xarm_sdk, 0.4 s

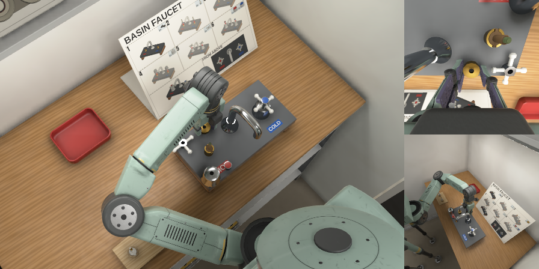R 594 -122 93, 0 0 -100, -1 100 0, 34. Base. Camera 222 269 1328, 27 -28 -92, -64 -77 5
arm.set_servo_cartesian([593.9, -122.1, 93.0, -179.9, 0.0, -179.3])
arm.set_gripper_position(241)
base.move(0.0, 0.0, 0.0)

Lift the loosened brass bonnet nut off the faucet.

arm.set_servo_cartesian([593.0, -122.5, 89.7, -180.1, 0.1, -179.6])
arm.set_gripper_position(313)
base.move(0.1, 0.0, 0.0)
